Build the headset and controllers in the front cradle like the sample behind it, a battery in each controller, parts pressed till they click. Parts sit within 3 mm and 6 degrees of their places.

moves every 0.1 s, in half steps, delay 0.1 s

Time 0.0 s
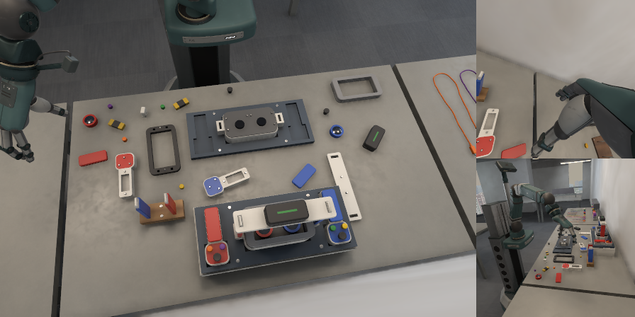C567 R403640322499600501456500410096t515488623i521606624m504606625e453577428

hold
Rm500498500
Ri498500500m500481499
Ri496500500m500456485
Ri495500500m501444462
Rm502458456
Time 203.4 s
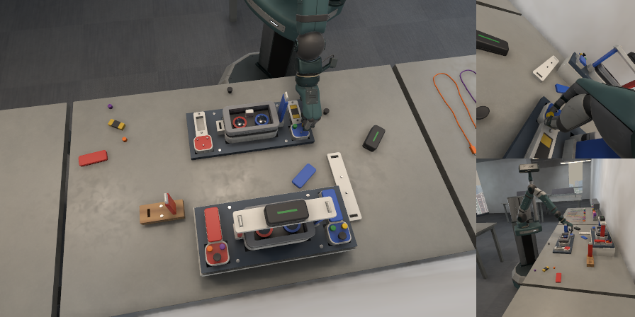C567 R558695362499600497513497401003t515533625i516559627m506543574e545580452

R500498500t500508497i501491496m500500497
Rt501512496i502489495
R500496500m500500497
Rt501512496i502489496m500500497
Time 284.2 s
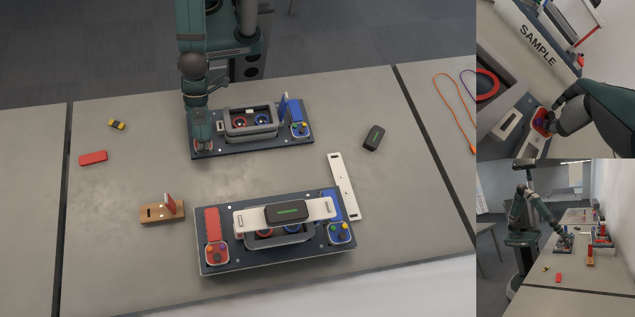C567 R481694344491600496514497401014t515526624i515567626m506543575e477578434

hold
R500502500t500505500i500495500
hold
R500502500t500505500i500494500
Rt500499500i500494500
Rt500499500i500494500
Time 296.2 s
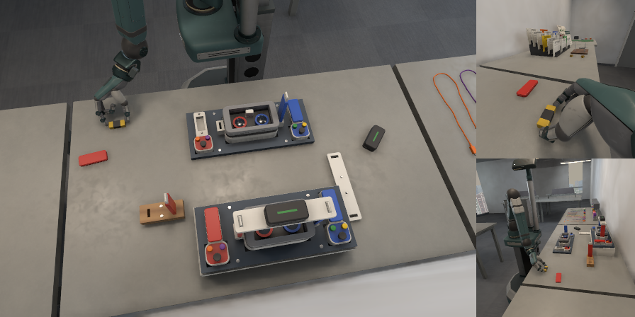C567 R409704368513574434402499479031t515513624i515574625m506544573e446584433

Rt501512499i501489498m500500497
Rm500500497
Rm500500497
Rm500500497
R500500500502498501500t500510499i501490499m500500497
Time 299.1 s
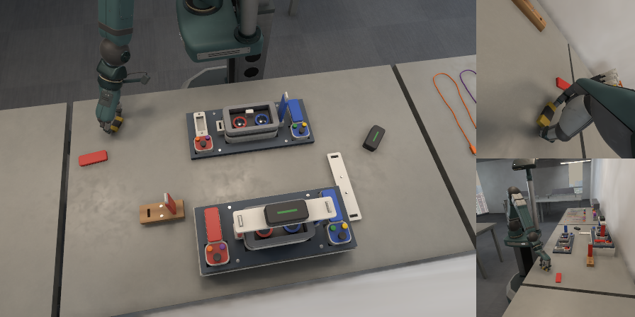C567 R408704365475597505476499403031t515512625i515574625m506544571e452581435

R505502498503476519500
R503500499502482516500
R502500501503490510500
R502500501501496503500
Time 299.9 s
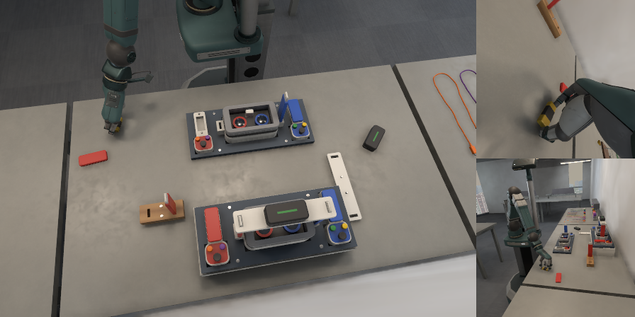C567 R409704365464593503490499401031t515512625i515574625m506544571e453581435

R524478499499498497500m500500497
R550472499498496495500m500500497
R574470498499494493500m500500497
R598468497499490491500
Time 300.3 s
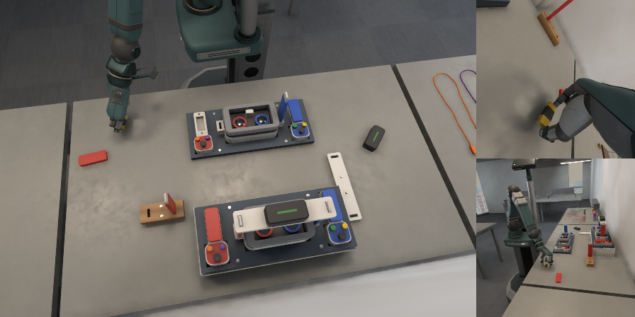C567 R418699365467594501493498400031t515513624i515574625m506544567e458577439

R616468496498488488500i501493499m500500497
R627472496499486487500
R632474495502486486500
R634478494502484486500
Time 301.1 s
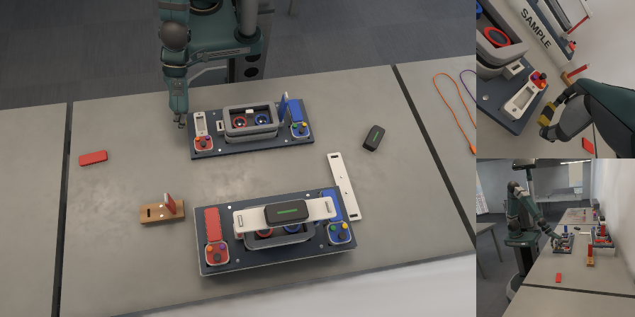C567 R468690363484599497513499401031t515513624i516574625m507544564e474571450

R560518496500492494500
R532516500
R513506499
R504500500501500498500
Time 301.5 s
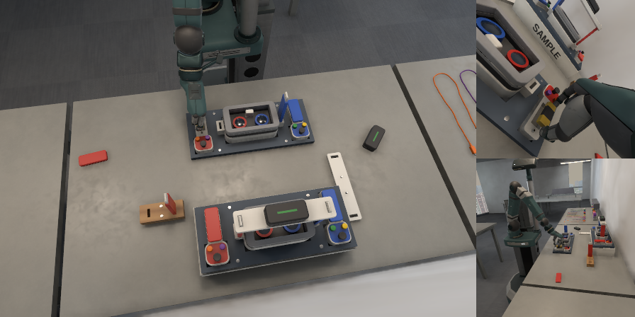C567 R476693362486599496516498401031t515513624i516574625m507544564e475572448

hold
hold
R502506501494500500500
R504512502487500499500
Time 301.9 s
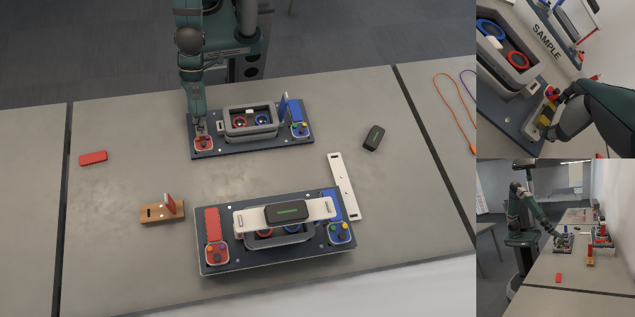C567 R476693362487599495516497401031t515513624i516574625m507544564e475572447

R504512502
hold
R498500504
R498498506
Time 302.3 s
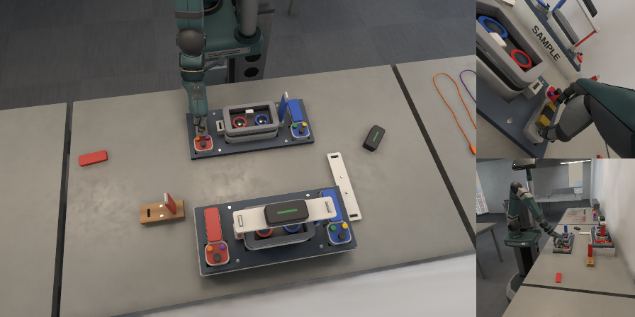C567 R476695363487599491516493402031t515513624i516574625m507544564e475572446

R498500504504500502500t502508500i500493499m500501500
R500502500508498501500
R497504497508500501500
R495504496
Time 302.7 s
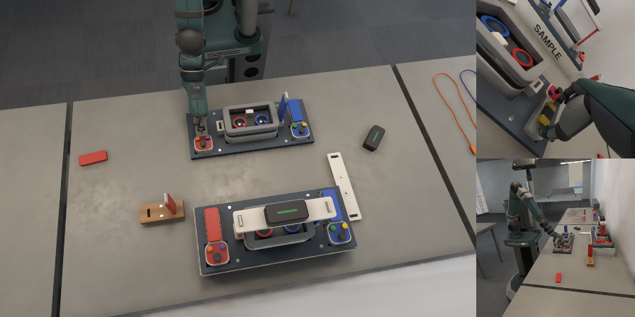C567 R476695363486599495517497401031t516513625i515574625m507545564e475572446

hold
hold
R502500501t500507499
hold
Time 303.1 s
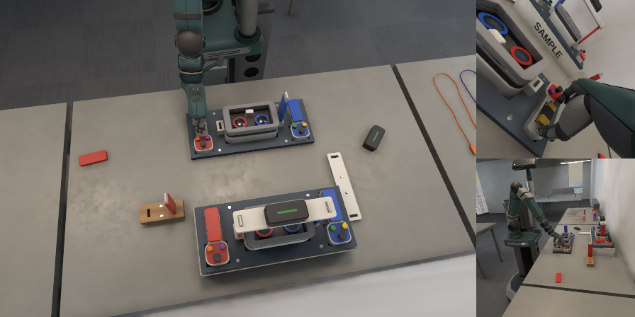C567 R476695363486599496516498401031t516513625i515574625m507545564e475573445

hold
R500500500
Rt500505499i501494499
Rt500502500i500498500
Rt500499500i500501500
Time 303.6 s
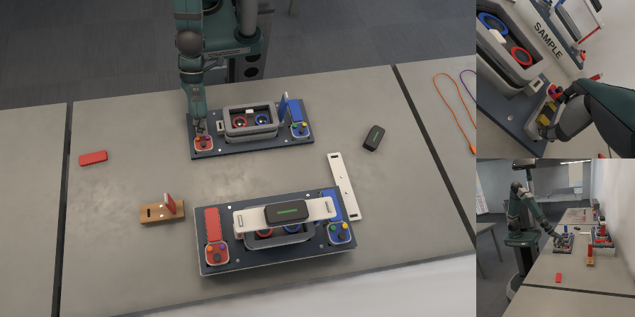C567 R476695363486599496516498401032t516513624i515574625m506545564e475573445

Rt500497500i500504500
Rt500495500i500505500
Ri500508500m500499504
Rt500498500i500506500m500500506
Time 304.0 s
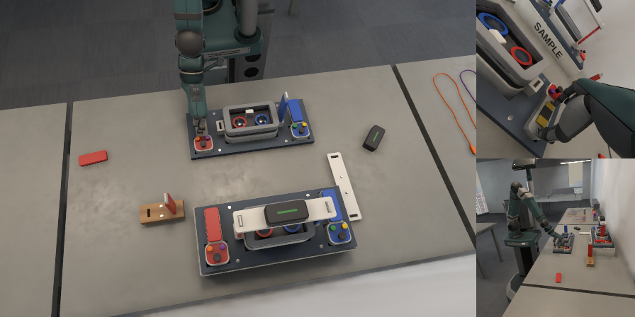C567 R476695363486599496516498401038t515508624i515579625m507545565e475573445

Rt500502500m500500506
R500498500i500501500m500500505
R500492500m500499504
R500486500
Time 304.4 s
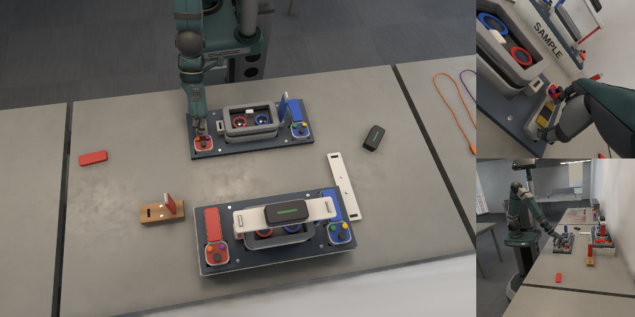C567 R476694363486599496516498401038t516510624i515583625m506544573e475572446

R500488500
hold
R500500500502500501500m500500501
hold
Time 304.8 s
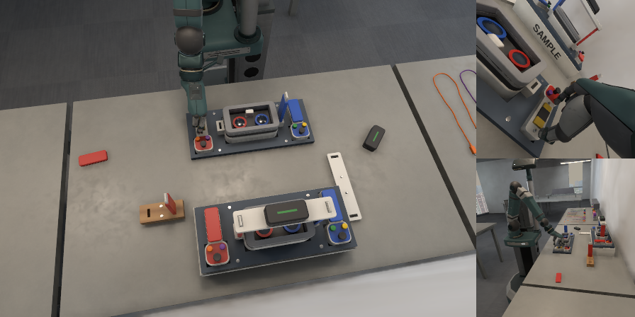C567 R476693363486599496516498401038t516510624i515583625m506543574e475572447

hold
R502500501t500506500i500494500
R504498502499502497500t500512500i500488500
R506498502i500488500
R506500502t500510500i500490500
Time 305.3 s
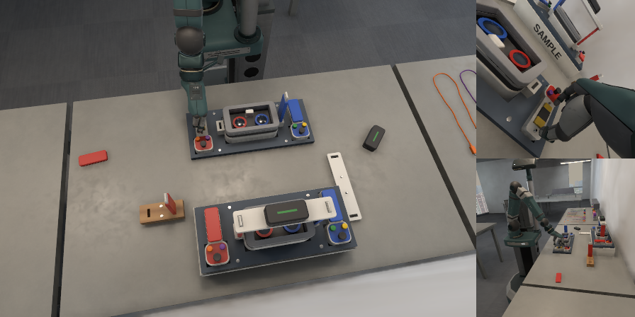C567 R476693363487599496516498401027t515518624i515575626m506543574e475572447

R506500502500498500500t500502500
R506500502t500502500
Rt500503500
R500502500t500503499i501496499
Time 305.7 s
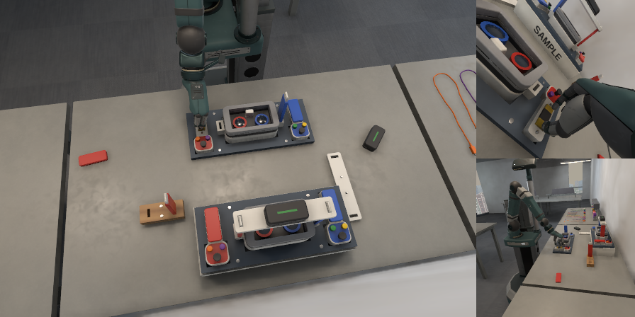C567 R477693363487599496516498401017t516523624i515568626m507543574e476572447

R500506500t500510498i501488497m500500497
R500510500t500503499i500496499m500500499
R499512502t500508499i500493499m500500498
R499514502t499497501i499507502m500500502
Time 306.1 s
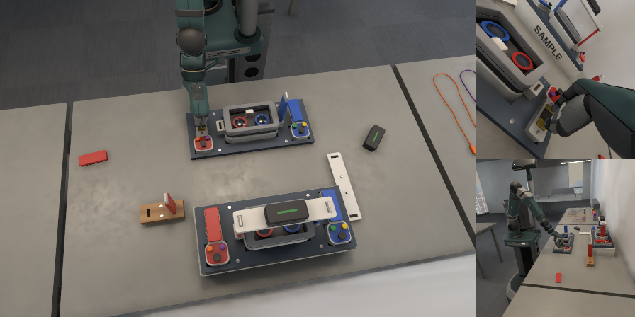C567 R477694363487599496516498401007t516530623i516561624m507543573e476572446

R501516503t499496502i499508502
R500520504t499494502i499510502
R498522504t500494501i500509501
R498524506t501493501
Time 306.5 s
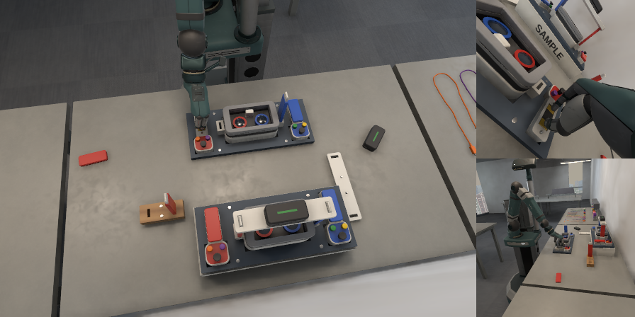C567 R477696363487599495516497401009t514531623i515567625m507543575e476573445

R498526506t502491502
R500524504i499504501
R499514502t501493502
R500502500t502501500i501495499m500500498
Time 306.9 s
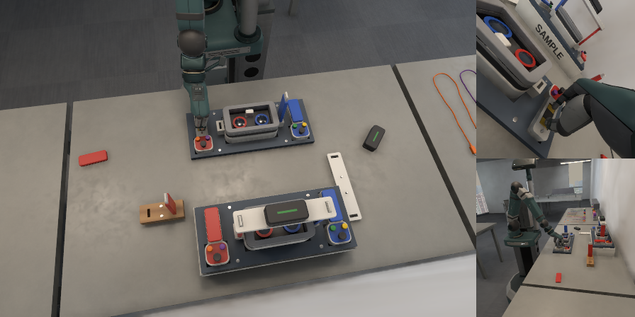C567 R477696363487599496516498401010t514531623i515568625m507543575e476573445

R500490500t502507498i502489497m500500497
R500480500t501506499i501490498m500500497
Rt500494501i499503501m499500501
R500494500
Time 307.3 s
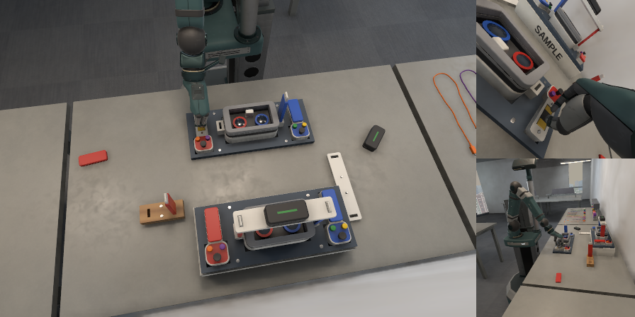C567 R477693363487599496516498401006t516532623i516563624m506543573e476572447

Rm500500502
Rm500500501
R498496499t500494500i500506500
R494482498500502500500t500483500i500518500
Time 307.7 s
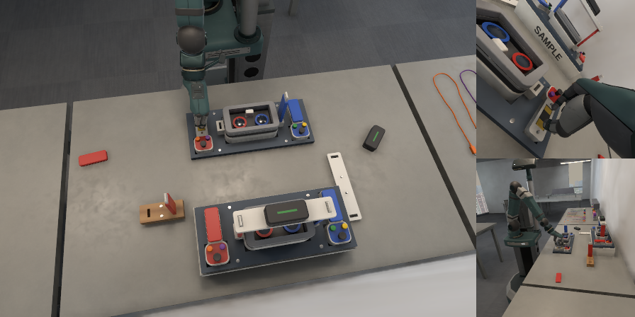C567 R477693363487599496516498401017t515524624i515569625m506543574e476572448

R487468495499508497500t500472500i500529500
R463470489496522490500t500473501i500526500
R437484481493536484500t500480500i500518499
R414494473491548479500i500508499
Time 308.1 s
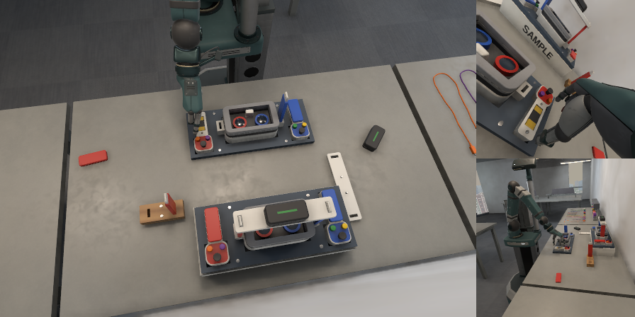C567 R470688361493600495501495400060t515495625i515598625m506543574e474571451

R400500470490554477500
R394506470486556475500
R389508470485556474500
R385512470482556475500
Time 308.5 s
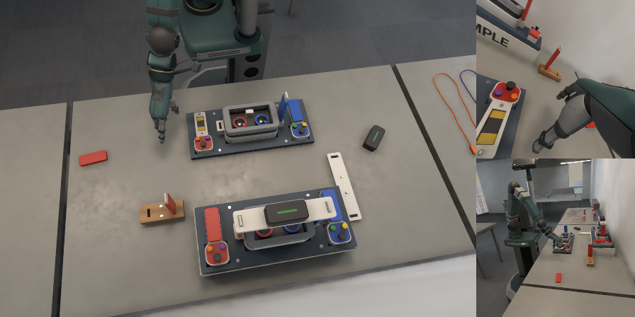C567 R450689354508599486461490408065t515492624i515601625m506543574e468573445

R382514471482556475500
R383516469480554475500
R380518471478554474500
R378522470476554473500
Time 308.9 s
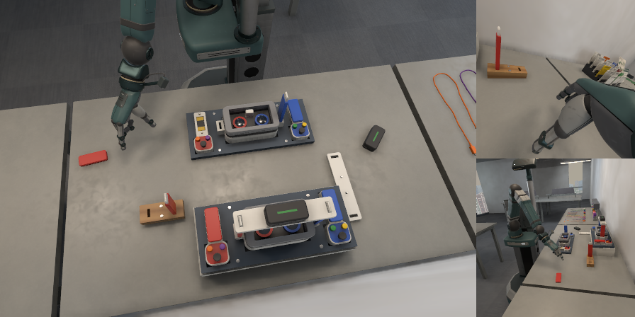C567 R427691346518593467427490433065t515492624i515601625m506543574e459578436

R377524469474552474500
R384526472475546477500
R395526477476540479500
R417526481481532484500
